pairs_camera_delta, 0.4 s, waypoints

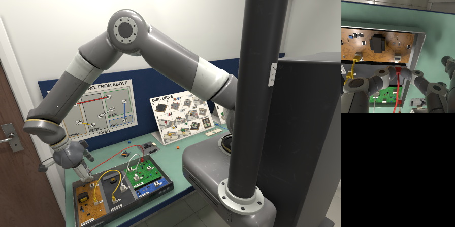R -334 252 687, 26 80 54, -56 -33 76, 7, tips 0 -16 175, 30 94 176, 0 15 177, -30 96 176. Base. Camera 1380, -5 -93 -37

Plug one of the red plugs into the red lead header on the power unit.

position x=+43 y=-134 z=-7 rotation rx=-14.2 ry=-5.4 rz=+17.9 grip=-7 thumb thumb_x=+0 thumb_y=+18 thumb_z=-8 index index_x=+0 index_y=+1 index_z=+0 middle middle_x=+0 middle_y=-29 middle_z=-15 ring ring_x=+0 ring_y=+0 ring_z=+0 | base forward=+0 left=+0 turn_left=+0.0
